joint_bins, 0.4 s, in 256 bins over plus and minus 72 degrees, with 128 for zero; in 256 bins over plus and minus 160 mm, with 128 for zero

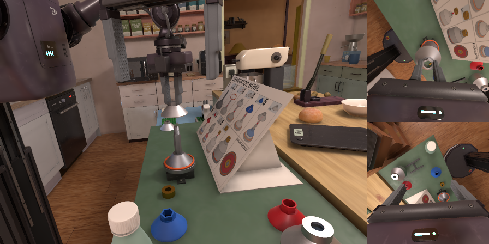R joints -10 135 19 117 -70 40 70, 408 -333 1159, 0 0 -100, -91 42 0, 110. L joints 119 5 -110 98 -69 26 60, 422 -37 1057, 0 1 -100, 84 -54 -1, 24. Torso joints 779. Base. Camera 410 -598 1179, 6 95 -32, 99 -9 -7

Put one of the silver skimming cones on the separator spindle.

128 128 128 128 128 128 128 255 124 124 127 125 130 125 130 42 128 128 128 128
